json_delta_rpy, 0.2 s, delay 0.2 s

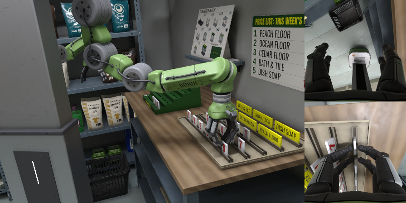R -6 -653 68, 0 0 -100, -40 92 0, 12, tips 18 -14 147, 18 15 146, -18 15 146, -18 -14 147. L 639 102 167, 0 0 -100, 0 -100 0, 126, tips 18 74 147, 18 -74 147, -18 -74 147, -18 74 147. Base. Camera -852 -596 503, 93 20 -31, 18 -98 -9

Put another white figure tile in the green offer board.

{"right": {"position": {"x": 0.4, "y": 0.7, "z": -1.1}, "grip": 0.00, "thumb": {"thumb_x": 0.2, "thumb_y": 3.0, "thumb_z": 0.0}, "index": {"index_x": 0.0, "index_y": -2.4, "index_z": 0.0}, "middle": {"middle_x": 0.0, "middle_y": -1.4, "middle_z": 0.0}, "ring": {"ring_x": 0.0, "ring_y": 2.9, "ring_z": 0.0}}}
